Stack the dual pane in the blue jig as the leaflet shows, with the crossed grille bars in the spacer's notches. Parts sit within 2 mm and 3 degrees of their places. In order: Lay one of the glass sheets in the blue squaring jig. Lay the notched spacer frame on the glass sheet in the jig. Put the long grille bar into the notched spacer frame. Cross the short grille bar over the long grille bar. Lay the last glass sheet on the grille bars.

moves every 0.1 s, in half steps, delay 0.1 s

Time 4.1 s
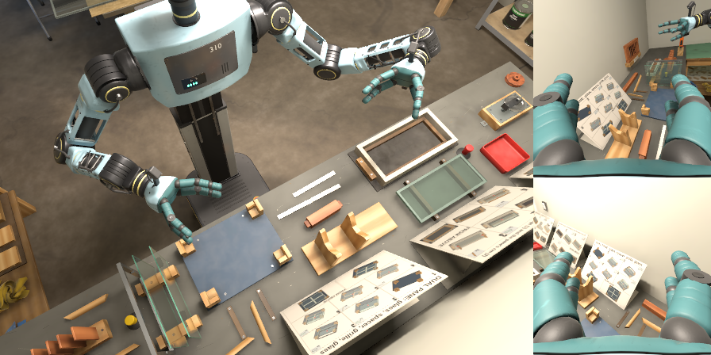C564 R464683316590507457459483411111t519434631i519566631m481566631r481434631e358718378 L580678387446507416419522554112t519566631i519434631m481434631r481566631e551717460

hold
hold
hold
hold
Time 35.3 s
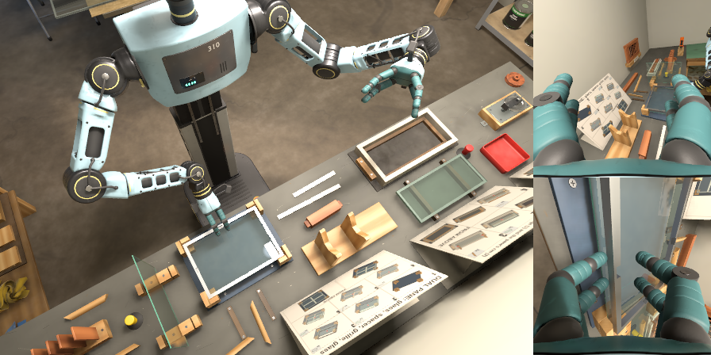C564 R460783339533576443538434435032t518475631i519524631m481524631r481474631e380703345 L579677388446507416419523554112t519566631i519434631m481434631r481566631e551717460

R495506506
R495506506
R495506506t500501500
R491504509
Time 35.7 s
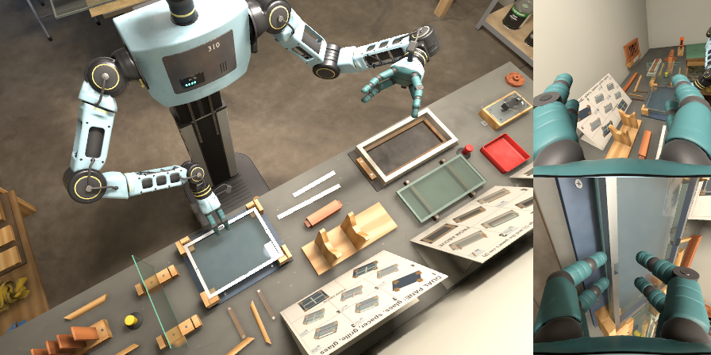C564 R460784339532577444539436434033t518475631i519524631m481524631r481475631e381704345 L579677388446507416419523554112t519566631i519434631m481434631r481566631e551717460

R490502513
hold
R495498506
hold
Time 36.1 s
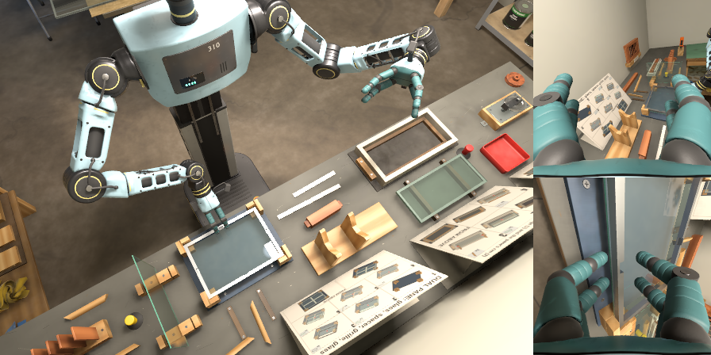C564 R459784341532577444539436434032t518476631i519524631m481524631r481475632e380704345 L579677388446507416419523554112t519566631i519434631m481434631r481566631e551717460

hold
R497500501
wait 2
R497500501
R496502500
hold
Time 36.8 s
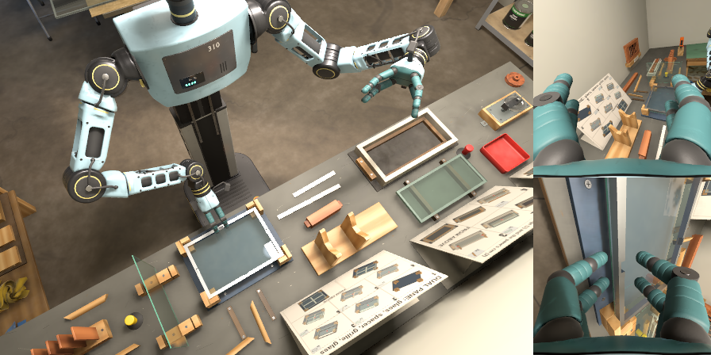C564 R459784341532577444539436434032t518476631i519524631m481524631r481475632e380704345 L579677388446507416419523554112t519566631i519434631m481434631r481566631e551717460

hold
hold
R500486500
R504470500501500498500
R509456495498498490500
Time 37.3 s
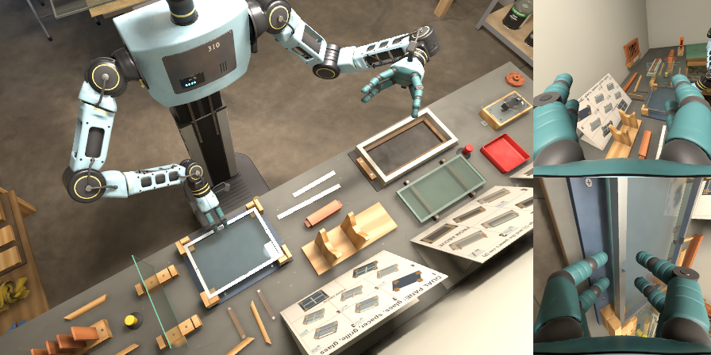C564 R458783341532577444539436434032t518476631i519524631m481524631r481475632e379703345 L579677388446507416419523554112t519566631i519434631m481434631r481566631e551717460

R515446492498496481500e479476493
R523432484496494471500e473470492
R533420480496492467500
R542410476495490464500
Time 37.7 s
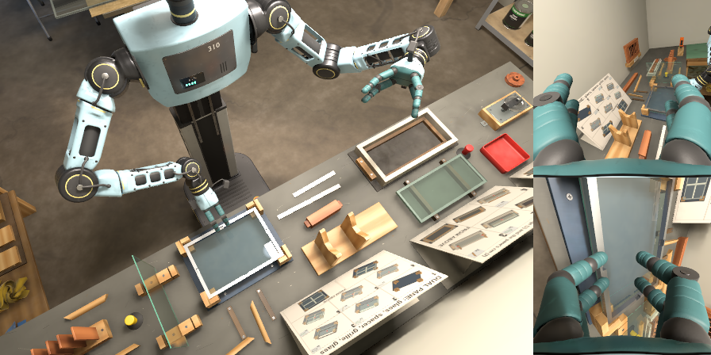C564 R461775340540572444534431436032t518476631i519524631m481524631r481475632e376700344 L579677388446507416419523554112t519566631i519434631m481434631r481566631e551717460

R548406474495490464500
R553402472495492469500
R556402471497494474500e500470487
R559402468498496481500e514468480
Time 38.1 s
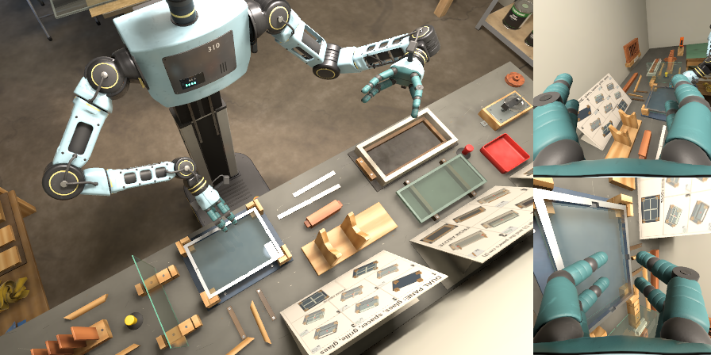C564 R470758335557560445522424439032t518476631i519524631m481524631r481475632e371695344 L579677388446507416419523554112t519566631i519434631m481434631r481566631e551717460

R559404468501496487500e524464476
R558406470503498495500
R555410473
R547422475504500502500
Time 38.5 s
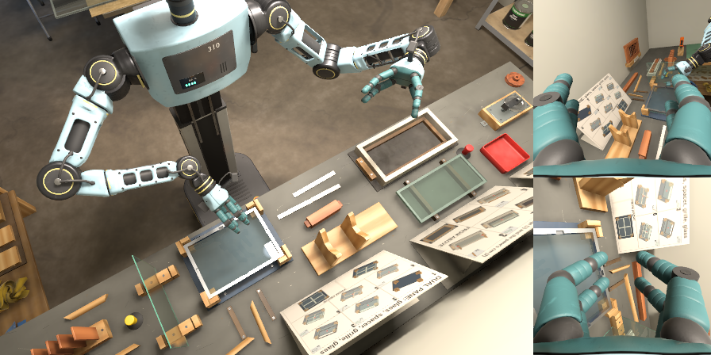C564 R483738328564555446517422439032t518476631i519524631m481524631r481475632e377687338 L579677388446507416419523554112t519566631i519434631m481434631r481566631e551717460

R537438482
R523460489
hold
R500494500500500500500
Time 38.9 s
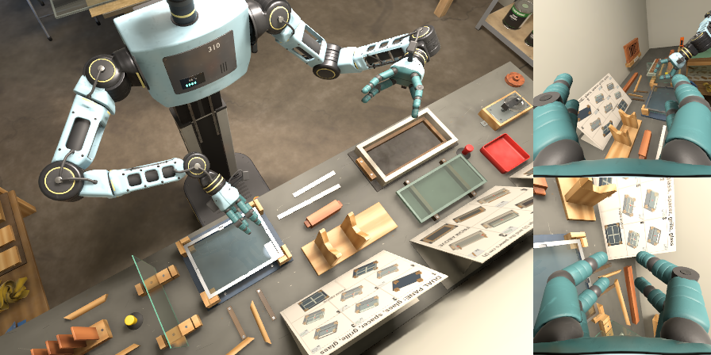C564 R489729325563557447518423438032t518476631i519524631m481524631r481475632e381684336 L579677388446507416419523554112t519566631i519434631m481434631r481566631e551717460

hold
hold
hold
Rt500494501i500506501m500506502r500494501
Rt500480503i500520503m500520504r500481503
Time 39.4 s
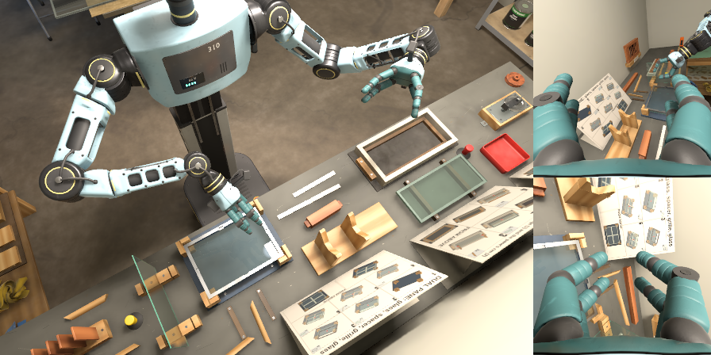C564 R489728325563557447518423438032t518476631i519524631m481524631r481475632e381684336 L579677388446507416419523554112t519566631i519434631m481434631r481566631e551717460

Rt500467502i500533502m500533502r500468502
Rt500468499i500535499m500535499r500466499
Rt500478497i500525497m500525497r500475497
Rt500489497
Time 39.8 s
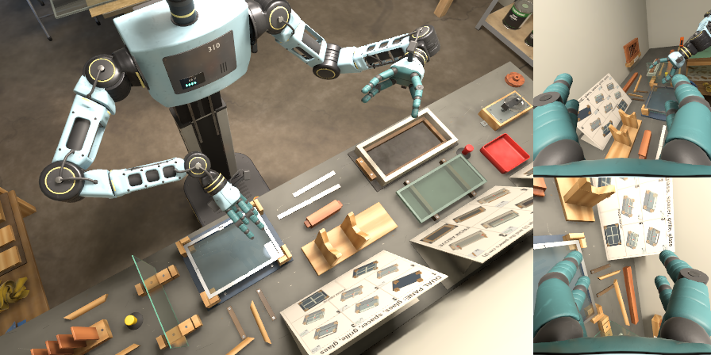C564 R489728325563557447518423438100t518441633i519557634m481557634r481443634e381684336 L579677388446507416419523554112t519566631i519434631m481434631r481566631e551717460

Rr500494498
Rm500502499
hold
B501506500
B502517501
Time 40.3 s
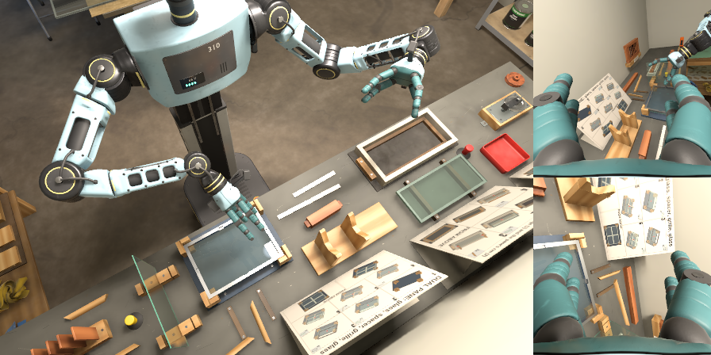C564 R489728325563557447518423438111t518434631i519565631m481566631r481434631e381684336 L579677388446507416419523554112t519566631i519434631m481434631r481566631e551717460

B504529501
R510498507 B505539501
B506547501
B507552502
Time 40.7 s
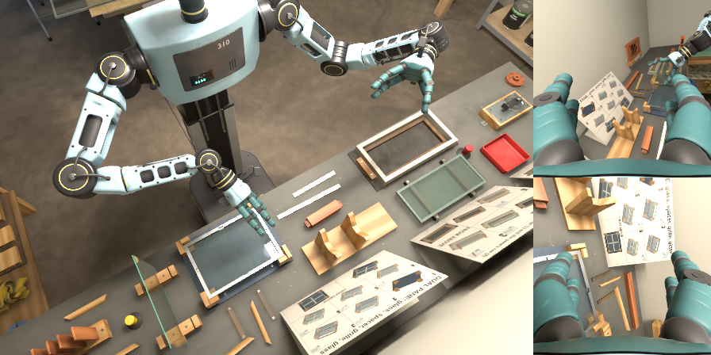C564 R499728328563557448518423438111t518434631i519565631m481566631r481434631e392684340 L589677392447507416419523554112t519566631i519434631m481434631r481566631e562717464

B508554502
B507553502
B507549501
R493500501500500500500 B506542501
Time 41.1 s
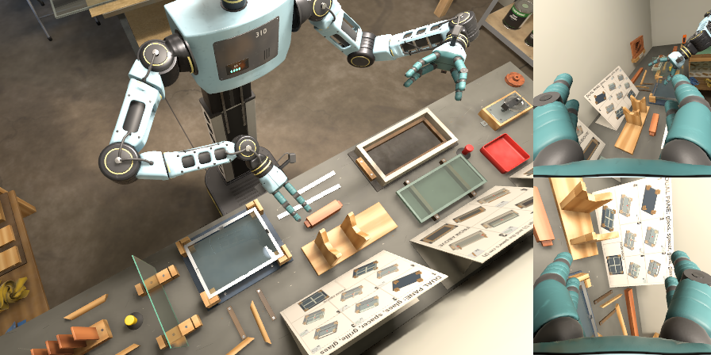C564 R523728338563557448518423438111t518434631i519565631m481566631r481434631e414684349 L612678402447507415418523553112t519566631i519434631m481434631r481566631e583717474

B505534501
R492500498 B503523501
B501511501
hold
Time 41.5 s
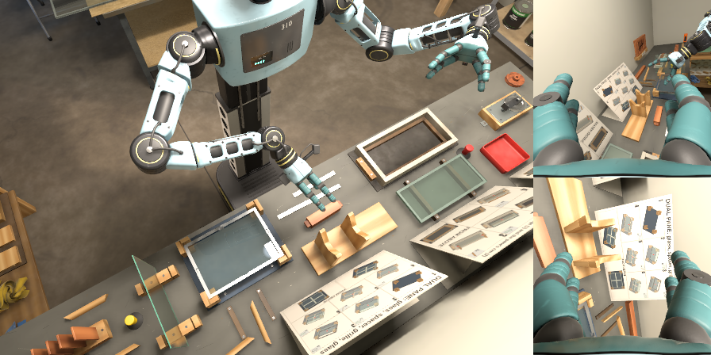C564 R539728345563557448519423438111t518434631i519565631m481566631r481434631e429684355 L628678409447507415418523553112t519566631i519434631m481434631r481566631e598717480

hold
hold
hold
hold
